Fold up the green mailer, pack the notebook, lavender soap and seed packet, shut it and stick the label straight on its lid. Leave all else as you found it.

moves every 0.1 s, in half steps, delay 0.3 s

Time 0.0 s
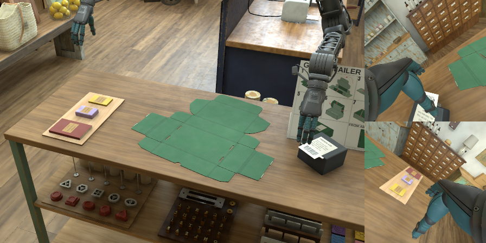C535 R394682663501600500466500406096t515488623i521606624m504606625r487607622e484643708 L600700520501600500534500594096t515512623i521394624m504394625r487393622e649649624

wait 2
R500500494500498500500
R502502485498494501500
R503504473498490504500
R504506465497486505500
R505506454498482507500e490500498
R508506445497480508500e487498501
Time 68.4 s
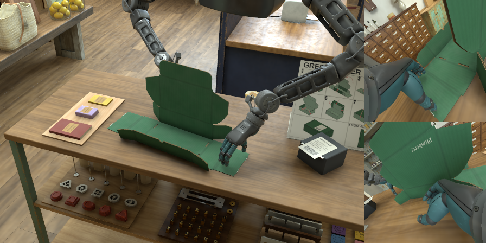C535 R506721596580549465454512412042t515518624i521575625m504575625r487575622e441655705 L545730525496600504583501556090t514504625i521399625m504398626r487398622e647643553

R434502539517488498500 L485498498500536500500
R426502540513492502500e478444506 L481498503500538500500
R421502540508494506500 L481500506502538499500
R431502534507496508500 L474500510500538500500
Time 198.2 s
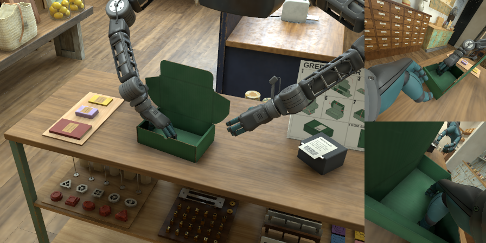C535 R482736553504600501589497454095t514493624i521601625m504604624r488602622e437644636 L546704537456564563573485566035t515478625i521428626m504428626r488427622e658627554

L541502584509492498500
L533504575
L516502539
hold
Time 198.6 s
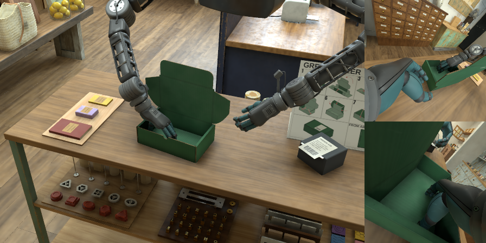C535 R482736553504600501589497454095t514493624i521601625m504604624r488602622e437644636 L552703547447556563560472575035t515478625i521428626m504428626r488427622e664619558

L500502503500500500500
hold
hold
L475502514504500507500
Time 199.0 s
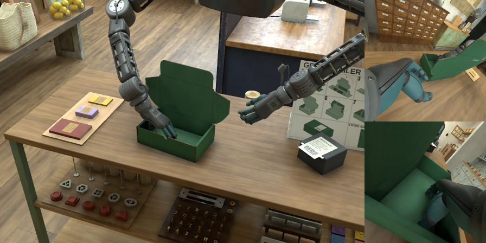C535 R482736553504600501589497454095t514493624i521601625m504604624r488602622e437644636 L557703557446556563559471576035t515478625i521428626m504428626r488427622e667614561

L452506524508498515500
L447506515509496516500
L456504496509496513500
L462502480505498509500
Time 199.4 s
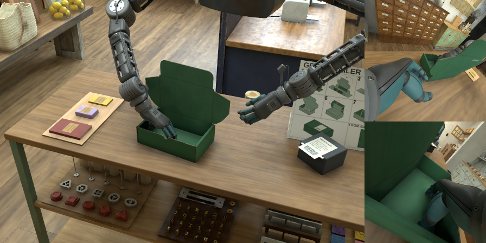C535 R482736553504600501589497454095t514492624i521601625m504603624r488602622e437644636 L555703558445554563559471576035t515478625i521428626m504428626r488427622e666616560

L460502476
L456500477500500503500
L456500480501500504500
L456500486502498506500m500499500
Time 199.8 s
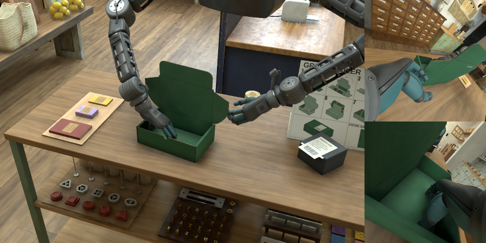C535 R482736553504600501589497454095t514493624i521601625m504604624r488602622e437644636 L545703557439545565560473575035t515478625i521428626m504428626r488427622e663627560

L452502491504498507500
L452502502504498507500
L451502517502498506500
L451502527500496503500i501494501
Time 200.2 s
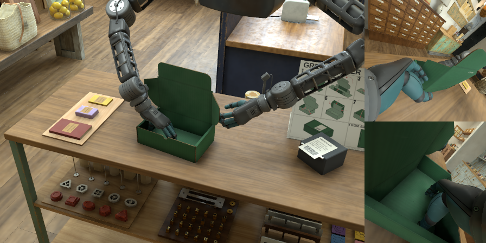C535 R482736553504600501589497454095t514492624i521601625m504604624r488602622e437644636 L536703552437542565560474575034t515478625i521429625m504428626r488427622e657632556

L457500530498496501500i501493501
L474500522498498501500
Li501497500
L500502506i501499500
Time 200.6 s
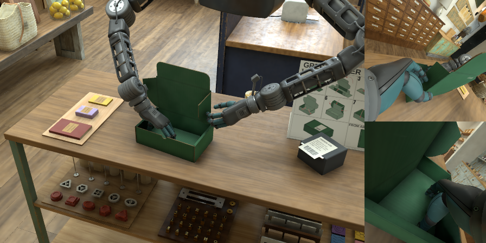C535 R481736553504600501588497454096t513490624i521601625m504602624r488602622e437644636 L526704554434539564559475576034t515478625i521430625m504428626r488427622e651637553

Li501500500
Li500501500
Lt500495500i500504500m500506500r500505500
L499502508i499505500
